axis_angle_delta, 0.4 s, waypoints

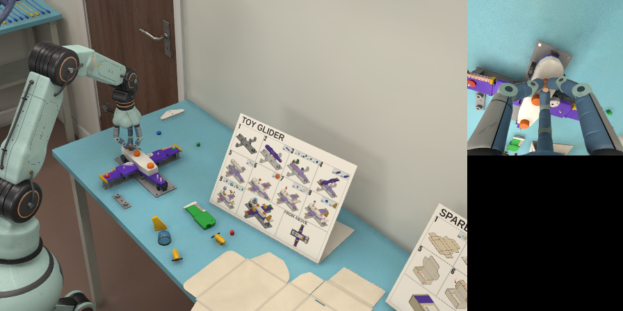R 429 192 77, 0 -1 -100, 99 -12 0, 8, tips 0 -11 146, 11 6 146, -11 6 146. Base. Camera -409 -1443 1300, 51 64 -57, 79 -62 0

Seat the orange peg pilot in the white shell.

position: 0.0 0.0 -0.1; rotation: 0.12 -0.30 0.94 0.5; gripper: 1.8; thumb: 0.0 -0.5 0.0; index: 0.4 0.2 0.0; middle: -0.4 0.2 0.0
base: 0.1 0.0 0.0
